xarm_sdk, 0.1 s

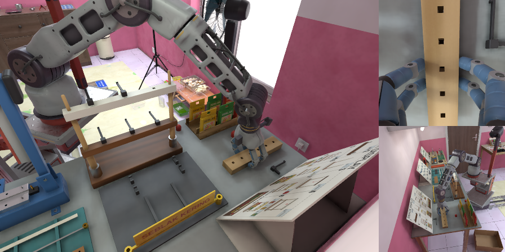R 988 82 24, 13 16 -98, 77 -64 0, 47, tips 18 -31 146, 18 32 147, -18 32 147, -18 -31 147. Base. Camera 946 -460 572, -24 73 -64, 95 32 1
arm.set_servo_cartesian([988.2, 81.8, 24.2, -179.9, -12.0, 50.4])
arm.set_gripper_position(318)
arm.move_thumb(18.2, -31.1, 146.4)
arm.move_index(18.4, 32.1, 146.6)
arm.move_middle(-18.4, 32.0, 146.7)
arm.move_ring(-18.4, -31.3, 146.5)
base.move(0.0, 0.0, 0.0)

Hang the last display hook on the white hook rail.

arm.set_servo_cartesian([989.2, 81.6, 26.2, -179.9, -12.0, 50.4])
arm.set_gripper_position(324)
arm.move_thumb(18.2, -32.1, 146.4)
arm.move_index(18.4, 33.1, 146.6)
arm.move_middle(-18.4, 33.0, 146.7)
arm.move_ring(-18.4, -30.8, 146.2)
